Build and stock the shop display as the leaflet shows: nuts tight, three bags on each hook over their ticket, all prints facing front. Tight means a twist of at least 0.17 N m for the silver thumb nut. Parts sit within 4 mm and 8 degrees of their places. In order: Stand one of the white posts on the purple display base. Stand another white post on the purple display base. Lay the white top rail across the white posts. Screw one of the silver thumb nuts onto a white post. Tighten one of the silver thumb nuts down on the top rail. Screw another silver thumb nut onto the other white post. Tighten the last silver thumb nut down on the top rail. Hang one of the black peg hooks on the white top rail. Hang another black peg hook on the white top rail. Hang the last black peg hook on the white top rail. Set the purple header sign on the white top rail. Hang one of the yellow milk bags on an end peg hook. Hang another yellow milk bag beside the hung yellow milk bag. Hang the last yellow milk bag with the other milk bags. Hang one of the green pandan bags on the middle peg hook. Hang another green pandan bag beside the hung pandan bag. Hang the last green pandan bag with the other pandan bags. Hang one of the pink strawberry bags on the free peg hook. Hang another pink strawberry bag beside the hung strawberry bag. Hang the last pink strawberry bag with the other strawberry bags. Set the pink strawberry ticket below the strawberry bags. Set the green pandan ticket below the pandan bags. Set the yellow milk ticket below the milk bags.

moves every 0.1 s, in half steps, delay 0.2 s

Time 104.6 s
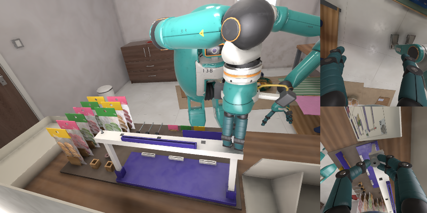C531 R530569319501600500445500417013t500485645i512516646m488515646e500519387 L647678444500600499400500502126t500575645i512426647m488426647e691559452

R500500500500526500500
R500498500500520500500
R500500500500496500500
hold
Ri500479491
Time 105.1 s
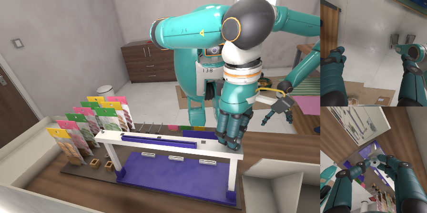C531 R531569319501600500426500433013t500485645i512517646m488514646e500519387 L647678444500600499400500502126t500575645i512426647m488426647e691559452

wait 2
Rt500517493i500486495m500486495
Rt500504499i500497499m500497499
Rt500499500i500501500m500501500
Rt500498500i500502500m500502500
Rt500497500i500503500m500503500
Rt500495500i500505500m500506500
